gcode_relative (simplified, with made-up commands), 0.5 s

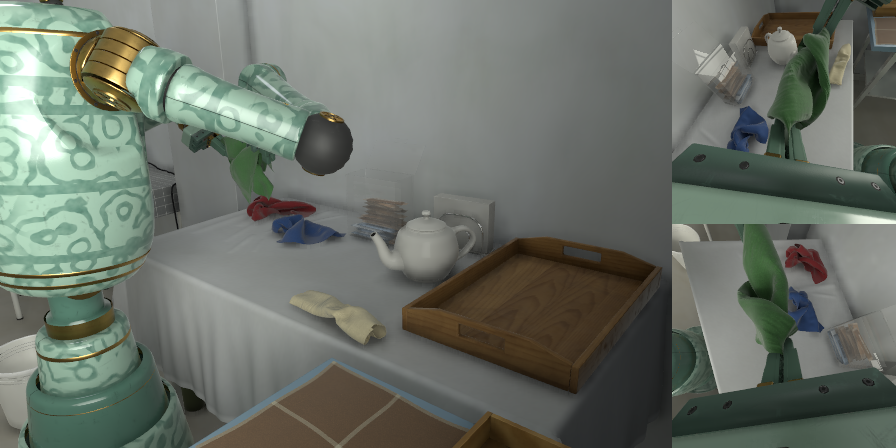R 422 -113 269, 39 48 -79, 92 -12 38, 2. L 436 36 254, 29 -75 -60, -95 -13 -29, 2. Base. Camera -338 -1048 495, 68 66 -31, 68 -73 -5

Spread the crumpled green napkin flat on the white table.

T1 G91 G1 X2.8 Y6.0 Z-16.5 A2.7 B2.1 C1.1 S3.3
T2 G91 G1 X7.5 Y4.0 Z51.6 A15.1 B-5.7 C4.2 S0.0
